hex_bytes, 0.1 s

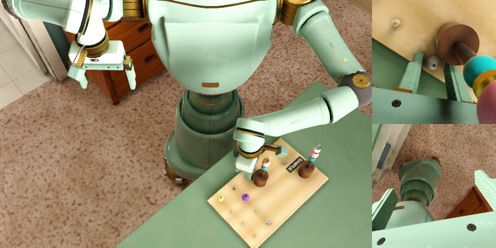R -222 670 552, 0 100 0, -100 0 6, 110. L 145 997 465, 9 99 -5, -44 0 -90, 31. Camera 1020, -4 84 54, 100 5 0

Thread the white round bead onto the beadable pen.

8008008008008008000008007F67FC80080081DFFB
